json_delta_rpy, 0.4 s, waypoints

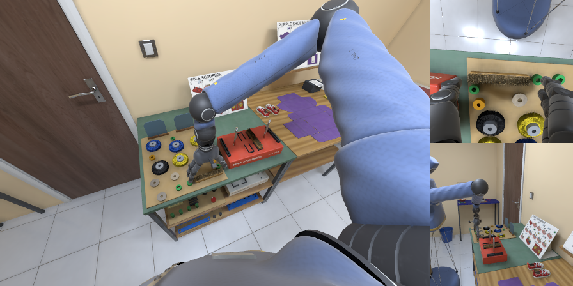R 526 -66 827, 0 1 -100, -18 98 0, 152, tips 0 -92 176, 15 91 178, -15 91 178. Head -12 47. Camera 134 -21 1451, 67 -14 -73, -21 -98 0

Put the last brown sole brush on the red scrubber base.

{"arm": {"position": {"x": -0.7, "y": -3.9, "z": -23.7}, "rotation": {"roll": 0.1, "pitch": 0.1, "yaw": -0.7}, "thumb": {"thumb_x": 0.0, "thumb_y": 0.1, "thumb_z": 0.0}, "index": {"index_x": 0.0, "index_y": 0.5, "index_z": -0.8}, "middle": {"middle_x": 0.0, "middle_y": -0.5, "middle_z": 0.3}}}
